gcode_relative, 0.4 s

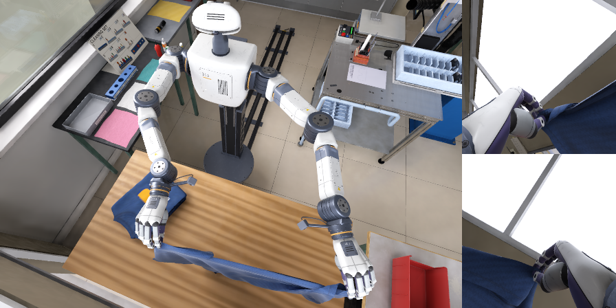R 856 93 584, 73 27 -63, 64 6 77, 0, tips 17 42 122, 21 57 126, 4 57 125, -12 52 122, -28 54 109. L 797 653 584, 66 42 -63, -61 -19 -77, 0, tips 16 -44 121, 21 -58 125, 4 -57 124, -12 -54 122, -28 -56 109. Base. Camera 879 338 1333, -45 -16 -88, -32 95 -1

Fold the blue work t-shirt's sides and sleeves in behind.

T1 G91 G1 X-25.2 Y0.7 Z-31.0 A-1.0 B1.3 C-1.6 S0.0
T2 G91 G1 X-7.6 Y2.3 Z-31.6 A-1.0 B1.6 C-0.8 S0.1
